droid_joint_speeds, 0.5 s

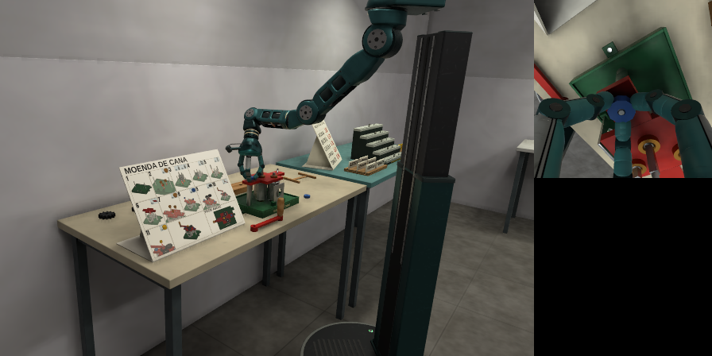R joints 37 38 50 36 -105 67, 489 -228 144, -1 -1 -100, -17 -99 1, 22, tips 0 -21 152, 16 9 151, -17 10 151. Torso joints 838. Base. Camera 508 1330 576, -5 -96 -27, -100 4 4

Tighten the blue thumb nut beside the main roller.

[-0.06, -0.52, 0.90, -0.27, 1.06, 2.03, 0.95, 0.000, 0.000, 0.000, 0.000, 0.000, 0.000, 0.000, 0.000, 0.002, 0.000, 0.000, 0.000, 0.000]
